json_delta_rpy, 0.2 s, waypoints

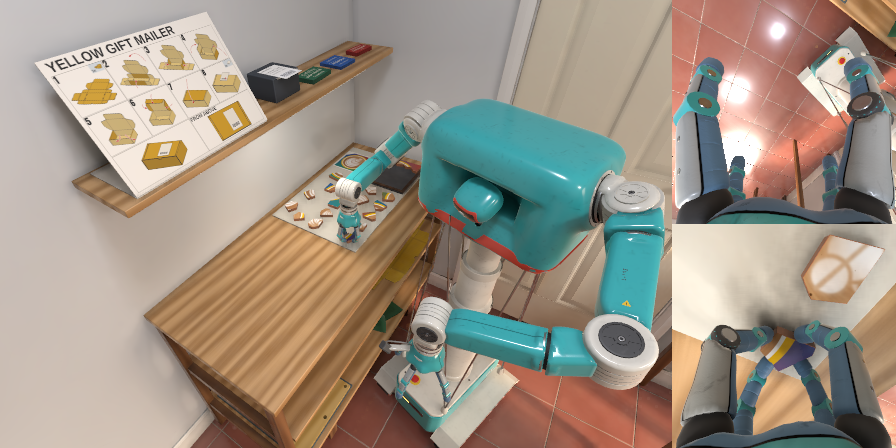R 211 -408 845, 0 -1 -100, -1 100 -1, 31, tips 0 -22 122, 22 0 123, 0 22 123, -22 0 122. L 462 139 952, 0 0 -100, 0 -100 0, 126, tips 0 73 123, 73 0 123, 0 -73 123, -73 0 123. Base. Camera 851 364 1797, -45 -60 -66, -77 63 -5

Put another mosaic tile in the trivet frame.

{"right": {"position": {"x": -3.1, "y": -2.0, "z": 17.8}, "rotation": {"roll": 0.0, "pitch": 0.0, "yaw": -1.5}, "grip": 0.13, "thumb": {"thumb_x": 0.0, "thumb_y": 14.4, "thumb_z": -6.9}, "index": {"index_x": -21.9, "index_y": 0.0, "index_z": -10.9}, "middle": {"middle_x": 0.0, "middle_y": -23.2, "middle_z": -12.2}, "ring": {"ring_x": 20.2, "ring_y": 0.0, "ring_z": -10.3}}}
